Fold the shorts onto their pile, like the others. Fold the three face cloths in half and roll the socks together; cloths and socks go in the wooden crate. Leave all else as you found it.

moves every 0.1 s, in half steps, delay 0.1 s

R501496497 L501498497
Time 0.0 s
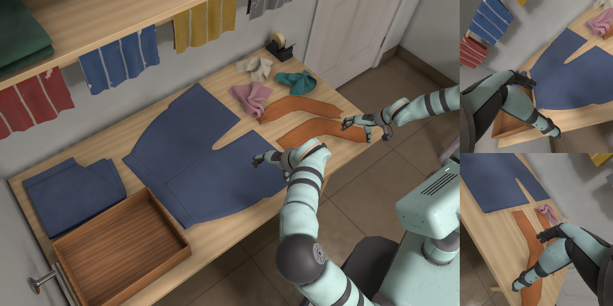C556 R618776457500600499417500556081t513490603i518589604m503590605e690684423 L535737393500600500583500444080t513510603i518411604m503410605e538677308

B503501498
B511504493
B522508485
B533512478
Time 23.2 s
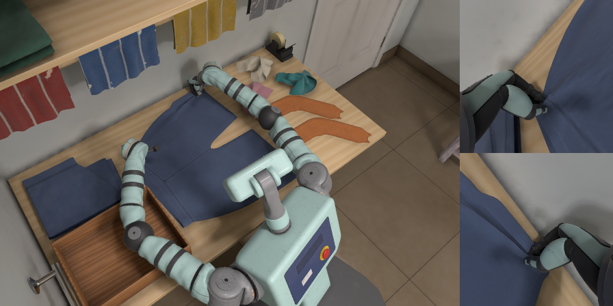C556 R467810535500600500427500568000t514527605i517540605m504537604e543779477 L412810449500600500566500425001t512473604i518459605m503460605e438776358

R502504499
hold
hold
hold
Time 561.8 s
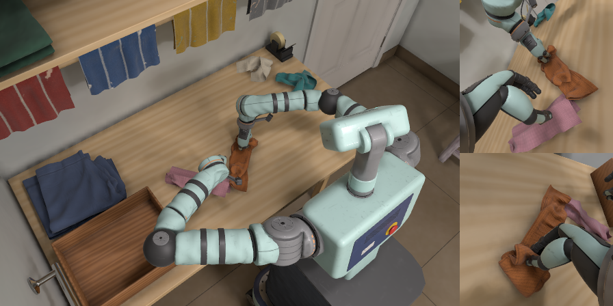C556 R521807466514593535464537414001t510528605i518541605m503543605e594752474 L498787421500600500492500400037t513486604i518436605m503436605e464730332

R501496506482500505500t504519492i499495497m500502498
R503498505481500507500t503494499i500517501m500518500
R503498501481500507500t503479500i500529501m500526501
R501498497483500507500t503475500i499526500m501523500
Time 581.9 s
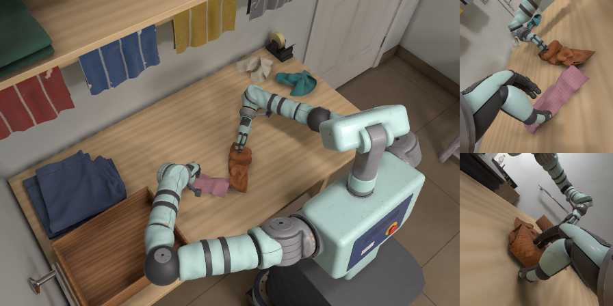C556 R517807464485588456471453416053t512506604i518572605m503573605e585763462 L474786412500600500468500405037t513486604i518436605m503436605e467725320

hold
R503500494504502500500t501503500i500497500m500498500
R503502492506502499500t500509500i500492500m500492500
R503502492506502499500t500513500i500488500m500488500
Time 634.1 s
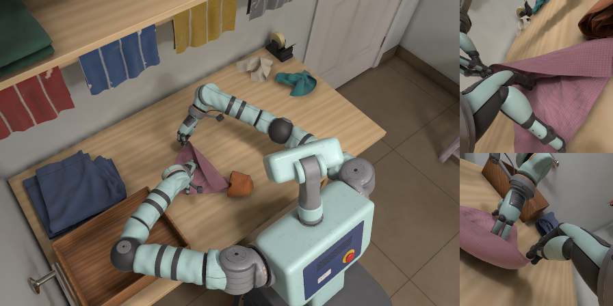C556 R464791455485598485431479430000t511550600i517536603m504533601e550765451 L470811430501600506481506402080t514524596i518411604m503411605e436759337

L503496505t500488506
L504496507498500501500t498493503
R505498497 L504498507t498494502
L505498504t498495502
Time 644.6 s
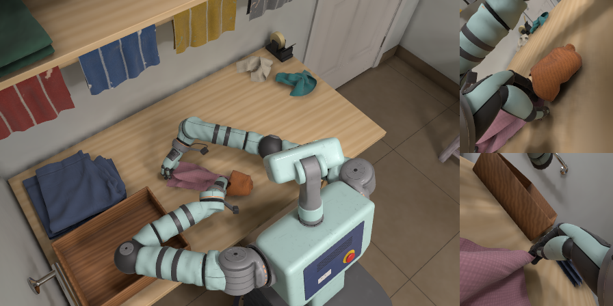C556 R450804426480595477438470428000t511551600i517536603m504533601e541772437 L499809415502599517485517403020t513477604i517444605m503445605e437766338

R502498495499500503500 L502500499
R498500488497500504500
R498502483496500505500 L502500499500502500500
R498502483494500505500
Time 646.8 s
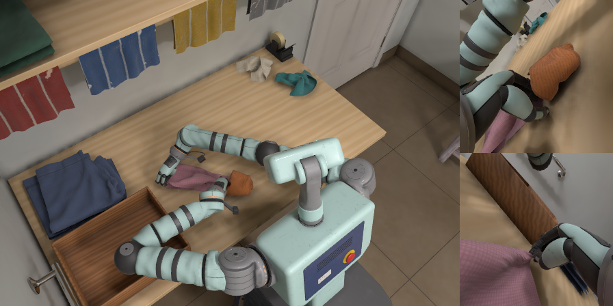C556 R446808421475593472440463430000t512548595i517538599m504536595e539773432 L499810415503599517484517403020t513477604i517444605m503445605e437766338

Rt507448508i499545504m499520509
Rt508445508i499546504m499524510
Rt509443508i498547505m499527511
Rt510441507i498548504m500530510 Lt501500501
Rt512439507i498548504m500532511
Rt510437505i498549503m501535510
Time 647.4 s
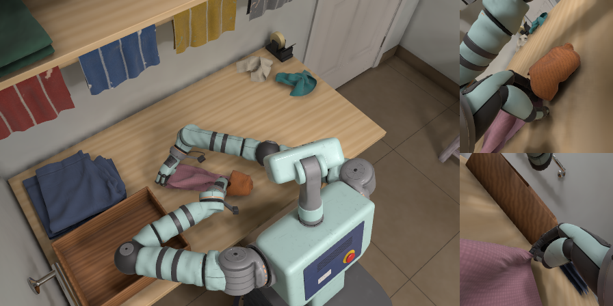C556 R446808421475593472440463429000t512549596i517539599m504539597e539773432 L499810415503599517484517403020t513477604i517444605m503445605e437766338

R506496499t509437505i497549503m501539510
Rt507437505i497550503m502542510
Ri497551502m502545509
Rt506437505m502546509
Rt506438505i496552502m502547509
Rt505438505m503548509
hold
Rt504438505 Lt501501500
hold
Rt503438505
hold
Rt502438504i495552501
Rt501438504
Rt500438504
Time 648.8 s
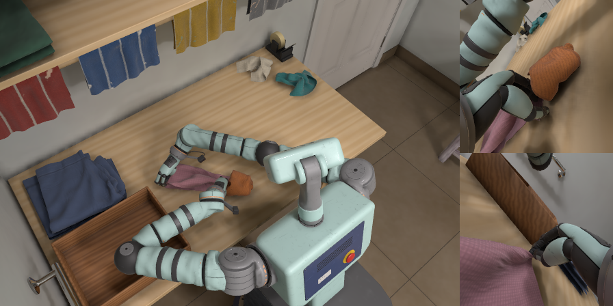C556 R446808421475593472440463430000t512549597i517539600m504542597e539773432 L499810415503599517484517403020t513477604i517444605m503445605e437766338

Rt501438504
Rt499439504
Rt500438504
Rt498439504
Rt500438505m502536511
Rt498439504m500519508
Rt499438504m500515507
Rt498438504m500514507
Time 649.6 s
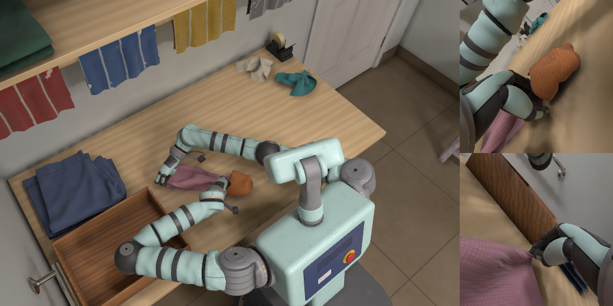C556 R446808421475593472440463430000t512549597i517539600m504543597e539773432 L499810415503599517484517403020t513477604i517444605m503445605e437766338

Rt499438504m500513507
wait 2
Ri496552501
hold
Ri497552502
hold
Ri498552502 Lt502501501
hold
Ri499553501
Ri499553502
Lt501502500
hold
R506492499i500553501
R506488499
R506486499t500439504e501490506
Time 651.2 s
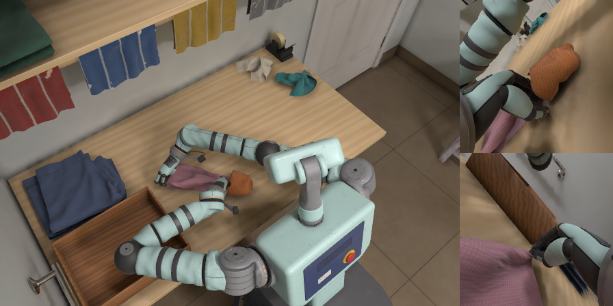C556 R446808421475593472440463430000t512548597i517539601m504542596e539773433 L499810415503599517484517403020t513477605i517444605m503445605e437766338

R505486497e501488506
hold
R506494499498500501500
Rt498439504 L502500499
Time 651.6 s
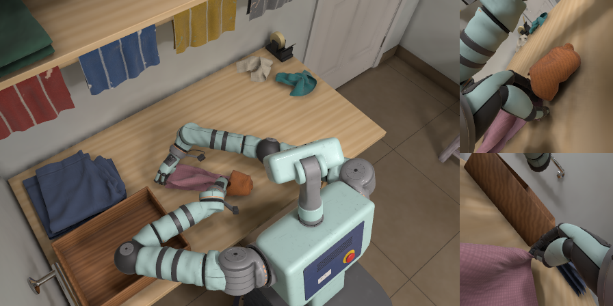C556 R446806421475593472440463429000t512548597i517538601m504542596e539772434 L499810415503599517484517403020t513477605i517444605m503445605e437766338

Rt500439504
hold
hold
Lt501502500
Rt498439504
Rt500439504
Lt500502500
hold
Rt498439504
Rt500439504
hold
hold
Rt498439504 Lt500502501
Rt500439504
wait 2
Rt498439504
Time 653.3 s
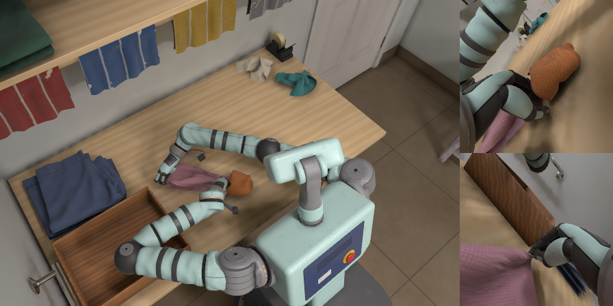C556 R446806421475592471440462430000t512548597i517538601m504542596e540772434 L499810415503599517484517403020t513477605i517444605m503445605e437766338

Rt500439504
hold
Lt499502501
Rt498439504
Rt498442505i500549504m500511509
R511496503t500437503i500554501m500516509
R514494509t499433501i499558499m499519508
R513494507t496432500m499525507
Rt497432500i498558499m499526508
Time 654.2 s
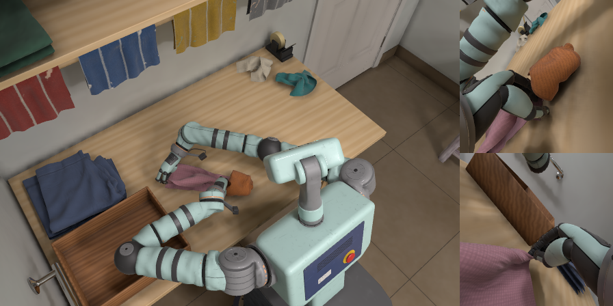C556 R447806422475592471440462430000t512548598i517538601m504542597e541773436 L499810415503599517484517403019t513477605i517444605m503445605e437766338

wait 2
Lt499503500
hold
Ri498557499
Rt497432501
Rt501437504i499551502m499520508
Rt502440505i501514504
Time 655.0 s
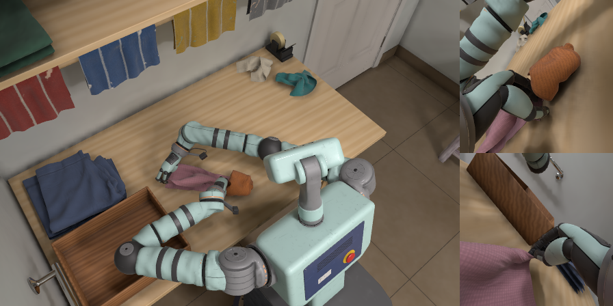C556 R447806422475592471440462430000t512549598i517539601m503544597e541773436 L499810415503599517484517403020t513477605i517444605m503445605e437766338

Ri500513504
hold
hold
Ri500513504 Lt499503500
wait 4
Rt509477508i501514505m500505505
Rt514517483i500512503m500515507
Rt514521478i500514504
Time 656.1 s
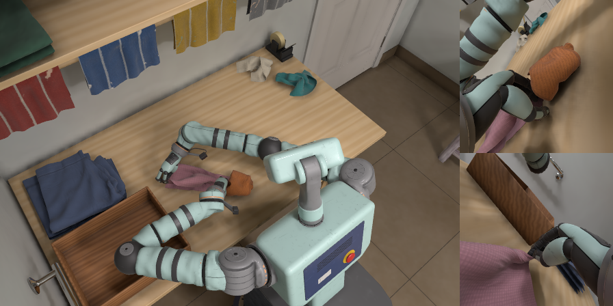C556 R447806422475592471440462430000t512548597i517538601m503543596e541773436 L499810415503599517485517403020t513477604i517444605m503445605e437766338

hold
Ri499516505m500516505
Rt513514486i499516504m500516503 Lt499502501
Rt513512487i499516503m500514502
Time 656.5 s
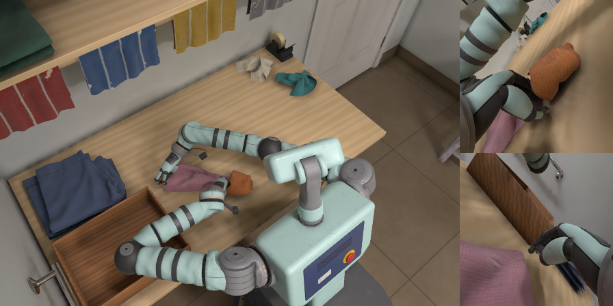C556 R447806422475592471440462430000t513557591i519547603m503559603e541773436 L499810415503599517485517403020t513477604i517444605m503445605e437766338

Rt513511489i498515502
Ri498514501
R504496500t509507491i497511500
Rt503506492i499505499
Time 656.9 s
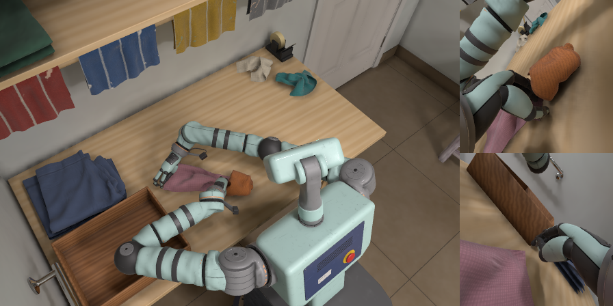C556 R447806422475592471440462430000t523564586i519568606m503573605e541773436 L499810415503599517484517403020t513477605i517444605m503445605e437766338

Rt500503492
R506492499t496489508i500491500m500490500 L502498499t499505500i500498500m500497500
R508476503504502498500t490457524i500496500m500496500 L500486500t499512500i500492500m500492500
R510462506506504495500t490443526i500503500m500504500 L496472500498498501500t499516500i500491500m500490500
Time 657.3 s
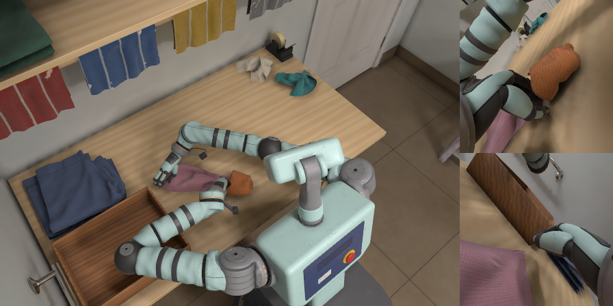C556 R447805423475592471440462430000t527567580i518571605m503571606e541773437 L499810415503599517485517403020t513477605i517444605m503444605e437766338

R514456510508506494500t491452516i500508500 L492464497496498502500t500508500
R520456512508506494500t493470504 L489462497496500500500t501501500
R528460519505504493500t496483500 L487464496496500500500
R537466524505502493500t496491499 L484468495495500503500
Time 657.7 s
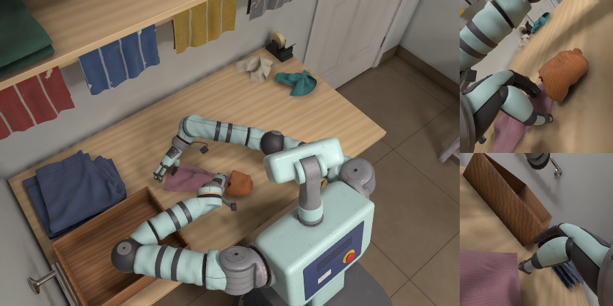C556 R450797425478595477436469430050t516512605i518575606m503574606e544770442 L497803415503599514485515402042t512489605i517435605m503435605e436760337

R547470530506502495500t497495499 L480468492494500501500
R556472538506502495500t499498500 L477468490494500501500
R562474542506502495500t500499500e544486549 L473470487494500501500
R564474545505502493500e546484546 L470474486494500501500
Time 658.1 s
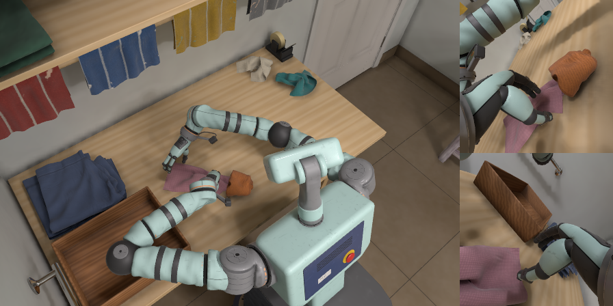C556 R459791432483597483433475430059t512503605i518575606m503575606e552769451 L492797413501599510485510402040t513487605i517435605m503434605e436752332

R566478544507502492500 L468478487494500501500
R565482543507500492500 L468482490494500501500
R565484538503498494500 L468484490
R565486534503498496500 L468484490496500502500
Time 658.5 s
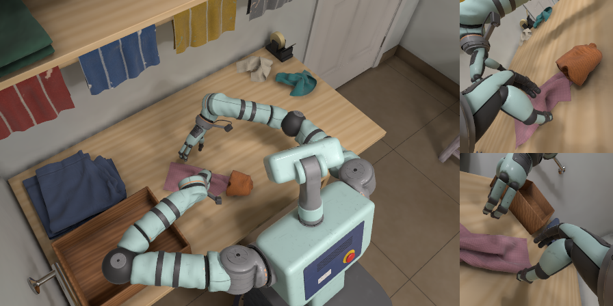C556 R473787442488599488431483430060t513503605i518575606m503575606e563766461 L484792410501600506485506401040t513487605i517435605m503434605e436746325

R566486527504498495500 L468486490496500502500
R567488521504496495500 L470488491496500502500
R566488518503496496500 L471490492
R563490512501498497500 L471492492498500501500
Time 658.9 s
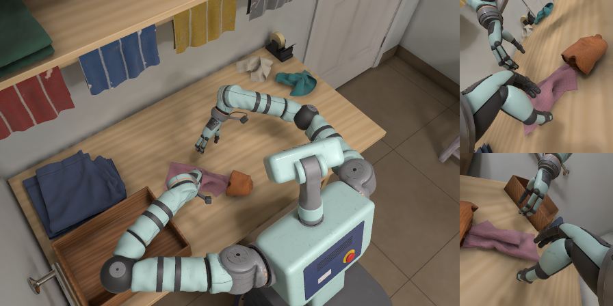C556 R488784448490599491431487429060t513503605i518575606m503575606e575765468 L477790408500600503485503401040t513487605i517435605m503434605e437744319

R559492510503498496500 L472492494497498499500
R557494509503498496500 L474494493496498500500
R549496508501498497500 L477496494
R541496506501498497500 L482496496
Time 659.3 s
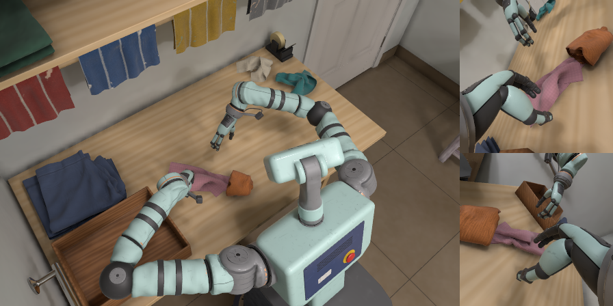C556 R501783451493600493432490428060t513503605i518575606m503575606e587765472 L470789407501600501485501401040t513487605i517435605m503434605e438742315

R526496502 L490496498
hold
hold
hold
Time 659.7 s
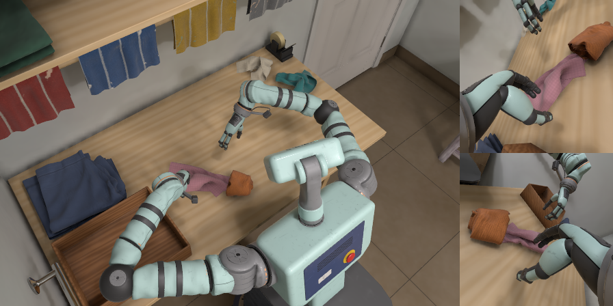C556 R507783452494600494432491427060t513503605i518575606m503575606e592765473 L467789406500600501486501401040t513487605i517435605m503434605e438742314

hold
hold
R499498498 L501496497
hold
hold
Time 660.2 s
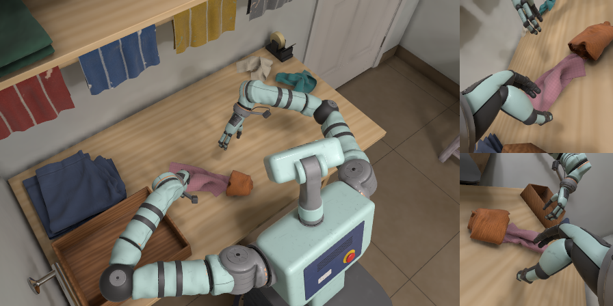C556 R506783452494600494432491427060t513503605i518575606m503575606e592765472 L467788406500600501485501401040t513487605i517435605m503434605e438742314

hold
Rt500499500i500502500m500501500
Rt500491499i500511497m500507499
Rt499479495i500523491m500519495
Rt500472488i500526488m500528489
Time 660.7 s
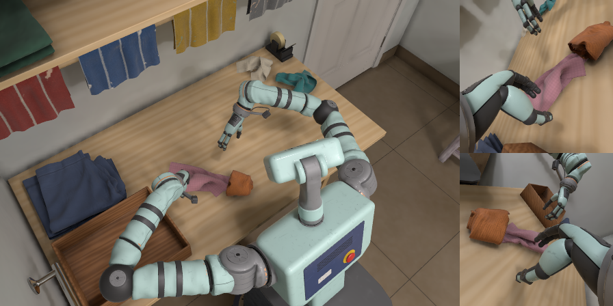C556 R506783452494600494432491427070t513498604i518582604m503579605e591765472 L467788406500600501486501401040t513487605i517435605m503434605e438742314

Rt499476486i500523487m500527487
Ri500514491
Rt501494494m500509494
Rt501497497
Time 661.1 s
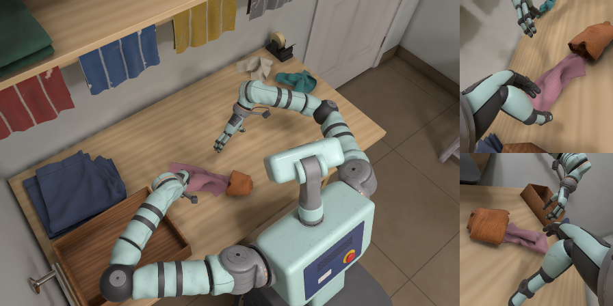C556 R506783452494600494432491427081t512471591i518608591m503608592e591765472 L467788406500600501485501401040t513487605i517435605m503434605e438742314

hold
R503498496500498500500t500504504i500496504m500495504 L501498502500496500500t500498500i500501500m500501500
R504498491502496499500 L495496507498488501500t501489498i500506499m500504499
R507496487504494498500i500496504m500495504 L491496514498482501500t500497500i500502500m500503500
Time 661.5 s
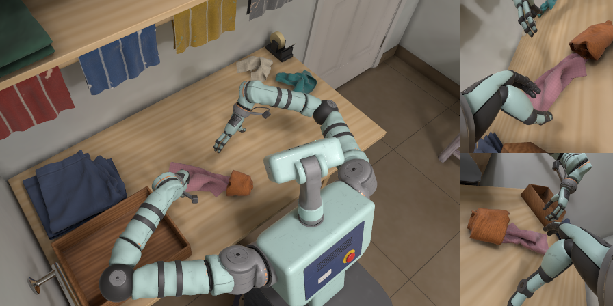C556 R506783451494600494433491426081t513471591i518608592m503608593e591765472 L467789407500600500488500401039t513486605i517435605m503435605e438742314

R508496485504492498500t500502502i500495504m500496504 L489498517500478500500t500493499i500504500m500503500
R509498482503490496500i500495503m500496503 L487498518501476502500t501484496i500511498m500506499
R509498482503490496500t500501501 L487496518501474502500t500502500i501500500m500501500
R509498479504488498500t500503501 L488496520500470500500
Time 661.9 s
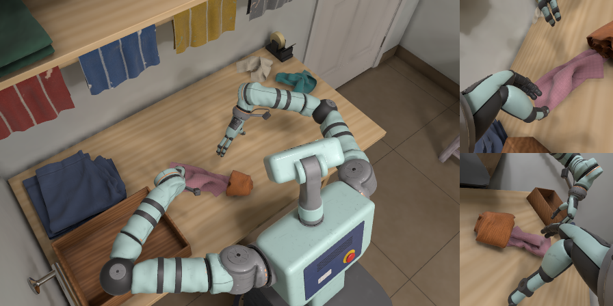C556 R508783448497600496438495422081t513474595i518602596m503603597e590764472 L463789411500600500505500400019t513473603i517444604m503440605e437743318

R510498477505488497500t500501500i500498501 L489498522500468500500t499510502i500494501
R509500477505488497500t500508504i500493503m500496501 L487498523501468502500
R509500477505488497500t500502501i500502499m501500500 L486498521501466502500
R509500475504486495500t500506503i500497501m500497501 L489500522500464500500e500494538
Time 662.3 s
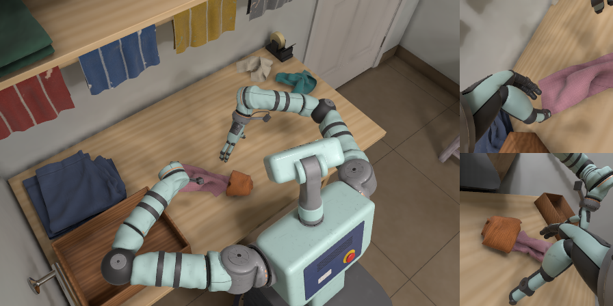C556 R509784444499600500445499416081t513479597i518597598m503600598e589763472 L460789416500600500530500404031t513483604i518439605m503439605e436743324

R508500473504486495500t500497499i500503499m500502500 L489498522500464500500e502492542
R508500473505486497500t500497499 L491498521500464500500e502496542
R509500475505486497500i500503499 L491500521500462500500e503500544
R509500475505488497500 L491500521501462502500e505502549
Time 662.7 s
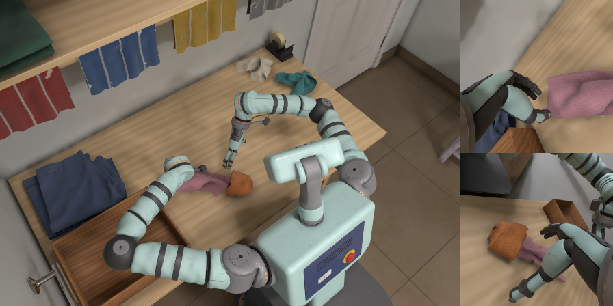C556 R511784438502600504455504411081t513478597i518600597m503601598e586762472 L457789421501600500555499417032t513483605i518439605m503439605e437742333

R508504473505488497500 L493504517499464503500
R506508472505488497500 L496508518498464501500
R505506475505488497500 L497510520501464502500
R507508474506490499500 L498514517501464502500
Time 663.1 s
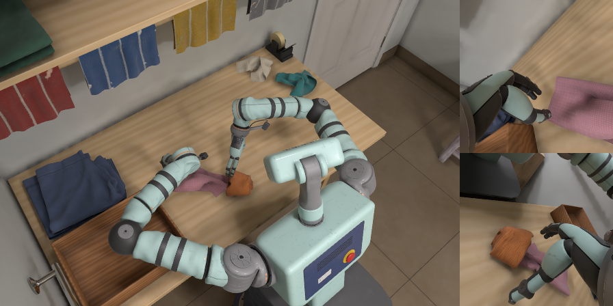C556 R512786433503600508463509407081t513477597i518601597m503602598e583761471 L455791425500600499576499436032t513483605i518439605m503439605e438741343

R507508474506490499500 L499514516500466500500
R506510477504490498500 L504516516500470500500
R504510478504490498500 L503516514501472502500
R505510479504492498500 L502516512501472502500
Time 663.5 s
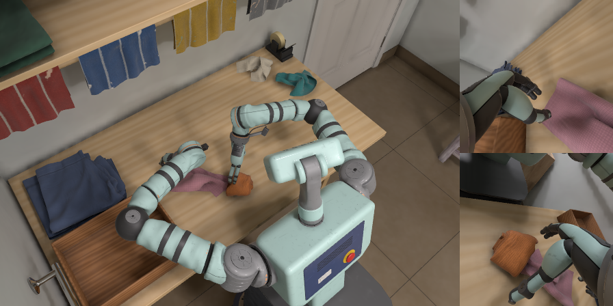C556 R513789428504599513471513405081t513477597i518601597m503602598e581761470 L455796429500600499590499457032t513483605i518439605m503439605e441741352

R503510480504492498500 L502516512500474500500
R502508483504492500500 L504514512500476500500
R503506485504494500500 L505512509500480500500
R502504487502496499500 L505508504500486500500
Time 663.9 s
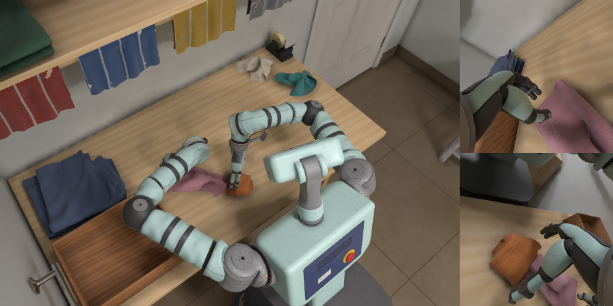C556 R513791424504599516477517404081t513477597i518601597m503602598e578762469 L455800432500600499597500475032t513483605i518439605m503439605e444741360

hold
hold
hold
R504512498 L502504499501500502500
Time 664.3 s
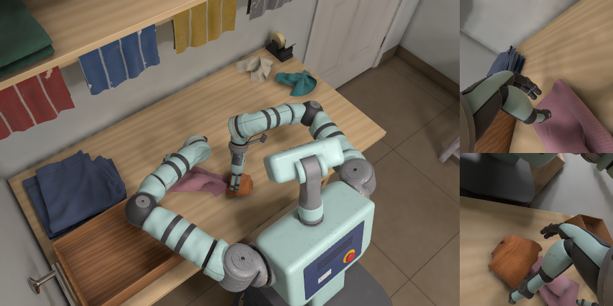C556 R513792423504599516478517404081t513477597i518601597m503602598e577762469 L456801433500600499598499479032t513483605i518439605m503439605e445741363

R503526496498500501500 L502510499
R501534497496500502500 L502514499
R501538497495500503500 L501516497503500501500
R500542496495500503500 L503516496
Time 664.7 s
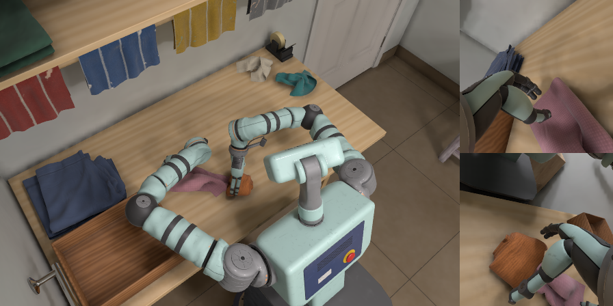C556 R513798422503599515478515404081t513477597i518601597m503602598e578767468 L456804433500600500598500480032t513483605i518439605m503439605e445743363

R502542495496500502500 L503516496501500502500
R503536496496500500500 L502514499
R501528497 L502510499501500502500
R501514497498500501500 L502504499
